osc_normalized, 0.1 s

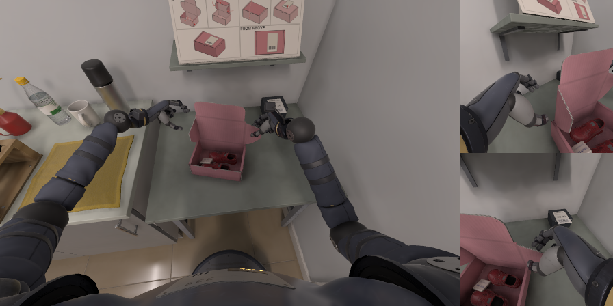R 582 -127 185, 22 57 -79, 93 -36 0, 32, tips 15 23 125, 24 70 125, 6 69 125, -10 40 66, -22 39 60. L 647 158 195, 9 -68 -73, -89 27 -37, 63, tips 15 -8 124, 24 -86 126, 6 -86 125, -10 -40 66, -22 -39 59. Base. Head -3 54. Camera 124 -4 671, 59 -3 -81, -5 -100 0

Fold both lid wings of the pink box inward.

[0.000, 0.000, 0.000, 0.000, 0.000, 0.000, 0.53, 0.000, 0.006, 0.000, 0.000, -0.010, 0.000, 0.000, -0.010, 0.000, 0.000, 0.000, 0.000, 0.000, 0.000, 0.000, -0.020, -0.019, -0.002, -0.026, 0.003, -0.012, -0.33, 0.000, 0.000, 0.000, 0.000, 0.000, 0.000, 0.000, 0.000, 0.000, 0.000, 0.000, 0.000, 0.000, 0.000, 0.000, 0.000, 0.000, 0.000, 0.000, 0.000]
